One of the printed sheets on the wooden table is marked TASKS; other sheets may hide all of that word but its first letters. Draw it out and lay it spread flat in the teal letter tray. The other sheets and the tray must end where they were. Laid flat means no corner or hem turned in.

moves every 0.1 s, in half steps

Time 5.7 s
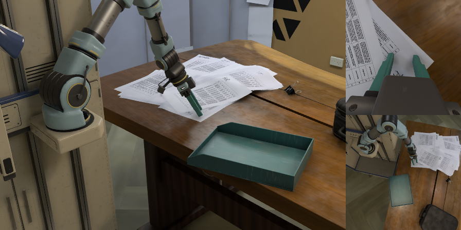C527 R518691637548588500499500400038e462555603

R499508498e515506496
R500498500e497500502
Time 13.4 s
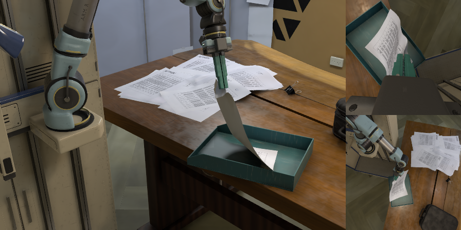C527 R532632557513589457405499469002e448531560

hold
hold
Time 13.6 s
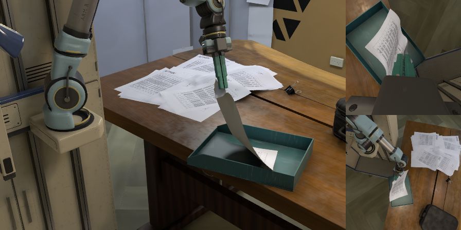C527 R532632557513589457405499469002e448531560

hold
R501506502502498499500
R501516504
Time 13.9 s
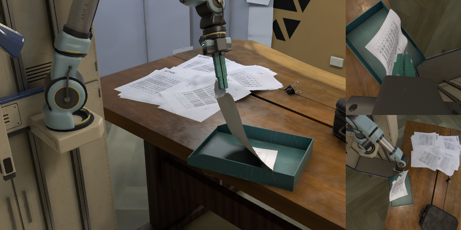C527 R532633557514589457405499468002e448531560

R503530508499494498500
R504546509499492498500
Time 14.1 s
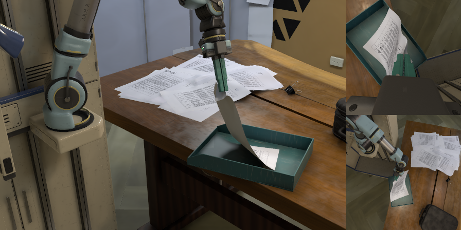C527 R532636558515589457406500466002e449531561

R498562507502494499500
R491572502
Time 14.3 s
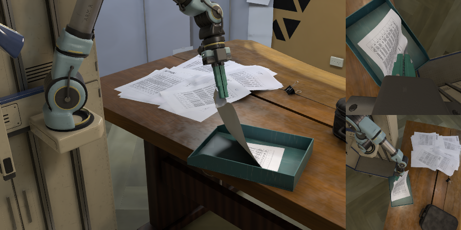C527 R532642559516589458407500464002e452533562

R482576493500502500500
R474576489500506500500
